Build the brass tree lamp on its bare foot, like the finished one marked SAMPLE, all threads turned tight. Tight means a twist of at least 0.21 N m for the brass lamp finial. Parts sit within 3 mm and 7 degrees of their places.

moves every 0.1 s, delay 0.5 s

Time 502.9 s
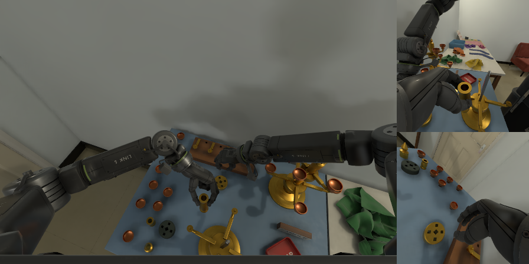C554 R525663326500600500407500536018t513524604i520554605m505554605r491534556l482533550e598572291 L505629285502571430400500497018t512477604i519447605m505445605r492465548l482465544e413597285 E500554

L512499479e521492510
L506508489
L502509495
L500506498
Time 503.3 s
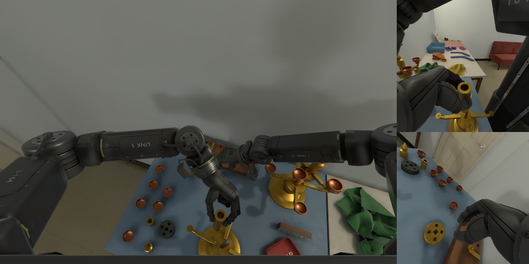C554 R525663326500600500407500536018t513524604i520554605m505554605r491534556l482533550e598572291 L514613269482571432403500526018t512477604i519447605m505445605r492465548l482465544e427583302 E500554

hold
hold
hold
hold
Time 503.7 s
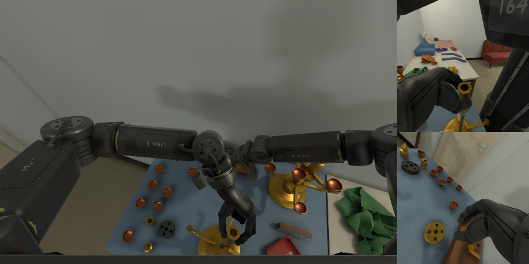C554 R525663326500600500407500536018t513524604i520554605m505554605r491534556l482533550e597572291 L518611263477571433405500532018t512477604i519447605m505445605r492465548l482465544e432581305 E500554

hold
hold
hold
hold
hold
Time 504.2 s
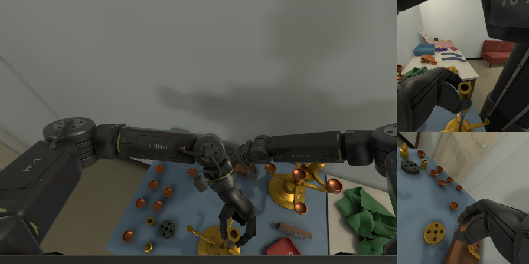C554 R525663326500600500407500536018t513524604i520554605m505554605r491534556l482533550e598572291 L518613262477571433405500532018t512477604i519447605m505445605r492465548l482465544e433581304 E500554

L498499498i499508497m500511495r500499499l500499499
hold
hold
L499499499
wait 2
L499499498503500500500
L499499497506500500500e501488506
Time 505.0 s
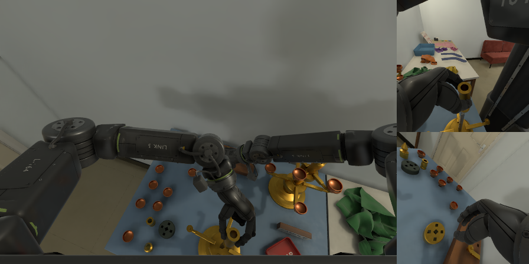C554 R525663326500600500407500536018t513524604i520554605m505554605r491534556l482533550e598572291 L518613262477571433405500532018t512477604i519447605m506445605r492464547l481465543e433581304 E500554

L499499496509500499500e503474512
L499500496509500499500e505464516
L499502498507500500500e504470513
L499504499504500500500
L499507499
L499509499
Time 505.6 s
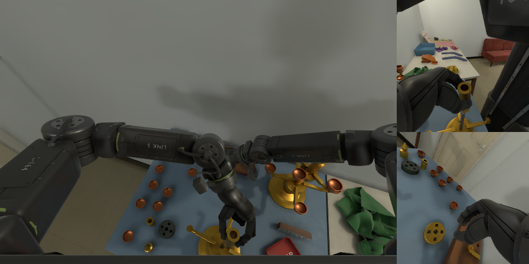C554 R525663326500600500407500536018t513524604i520554605m505554605r491534556l482533550e598572291 L518613262477573436405499532018t512477604i519447605m506445605r492464547l481465543e433580305 E500554

L499511499
L499511499
L499511499
L499511499
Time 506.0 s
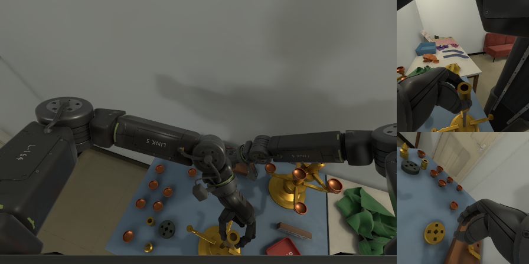C554 R525663326500600500407500536018t513524604i520554605m505554605r491534556l482533550e598572291 L518614262478578441405497532018t512477604i519447605m506445605r492464547l481465543e434571309 E500554

L499511499
L499512499
L499517498i499507498
L499524498
